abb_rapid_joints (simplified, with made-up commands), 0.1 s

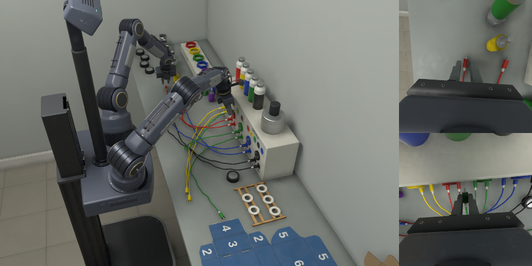R joints -31 65 8 55 -37 64 50, 594 111 157, 25 -1 -97, -1 -100 0, 13. L joints 41 35 -4 90 -49 34 80, 390 612 52, 2 36 -93, 100 -4 0, 21. Torso joints 585. Base. Camera 19 -1293 1301, 22 73 -65, 96 -29 0
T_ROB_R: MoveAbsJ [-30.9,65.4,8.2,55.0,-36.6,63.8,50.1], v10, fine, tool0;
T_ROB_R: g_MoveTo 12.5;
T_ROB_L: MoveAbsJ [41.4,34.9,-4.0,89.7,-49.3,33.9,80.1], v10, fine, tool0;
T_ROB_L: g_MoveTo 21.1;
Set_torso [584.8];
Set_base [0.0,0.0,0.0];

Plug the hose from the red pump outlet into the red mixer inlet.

T_ROB_R: MoveAbsJ [-30.6,66.0,8.3,53.6,-36.5,64.3,49.3], v60, fine, tool0;
T_ROB_R: g_MoveTo 0.0;
T_ROB_L: MoveAbsJ [41.9,35.5,-3.9,89.9,-49.8,32.7,79.1], v30, fine, tool0;
